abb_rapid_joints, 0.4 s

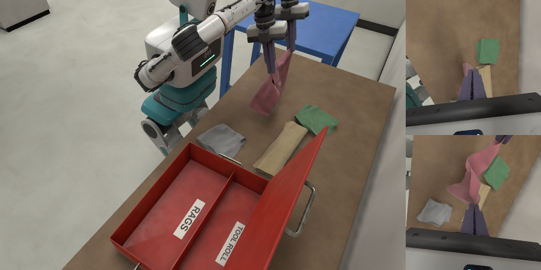R joints 137 6 -92 84 117 -93 -25, 414 35 284, 33 0 -94, 92 22 32, 2. L joints 140 51 -97 108 117 -96 -33, 413 208 282, 32 -9 -94, 95 -2 33, 3. Torso joints 286. Base. Camera 704 -803 904, -38 53 -76, 81 59 1
T_ROB_R: MoveAbsJ [136.8,6.3,-92.3,84.2,117.1,-93.2,-24.6], vmax, fine, tool0;
T_ROB_R: g_MoveTo 2.5;
T_ROB_L: MoveAbsJ [140.1,50.8,-96.9,107.5,116.8,-96.3,-33.2], vmax, fine, tool0;
T_ROB_L: g_MoveTo 2.9;
Set_torso [286.1];
Set_base [0.0,0.0,0.0];

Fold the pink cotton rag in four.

T_ROB_R: MoveAbsJ [138.7,5.2,-95.2,80.1,114.3,-91.9,-15.4], vmax, fine, tool0;
T_ROB_R: g_MoveTo 0.0;
T_ROB_L: MoveAbsJ [140.1,46.0,-97.6,103.0,110.2,-96.0,-35.4], vmax, fine, tool0;
T_ROB_L: g_MoveTo 5.5;
Set_torso [287.2];
Set_base [-0.1,0.0,0.0];
